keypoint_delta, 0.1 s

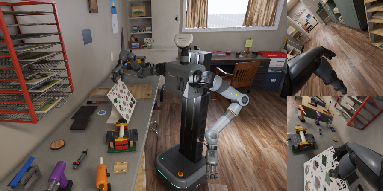R -220 480 1391, 9 99 -5, -77 4 -64, 39, tips 17 19 123, 26 74 124, 6 74 125, -13 40 66. L 388 934 869, 0 100 1, 18 0 98, 96, tips 17 13 122, 29 -106 123, 6 -107 125, -18 -107 121. Base. Camera 1568, -2 41 91, 100 4 0

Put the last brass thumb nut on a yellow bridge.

R502490564505499499503501502t499500500i500500500m500500500r500500499 L500500500 B500500500
